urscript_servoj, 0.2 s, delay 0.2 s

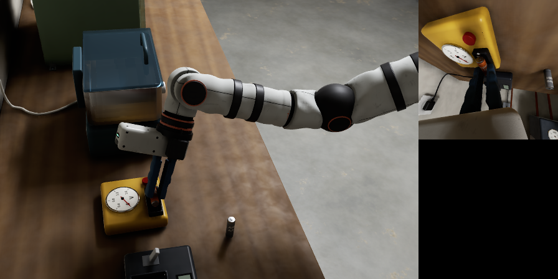R joints 49 13 54 37 -87 -100, 603 -232 59, 31 43 -85, -94 -1 -35, 12. Torso joints 858. Camera 667 369 718, -19 -73 -66, -98 21 5
servoj([0.8506, 0.2328, 0.9441, 0.6418, -1.5239, -1.7497])
rq_move(223)
set_torso([0.858])

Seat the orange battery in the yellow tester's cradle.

servoj([0.8491, 0.2165, 0.9425, 0.5985, -1.5187, -1.7492])
rq_move(255)
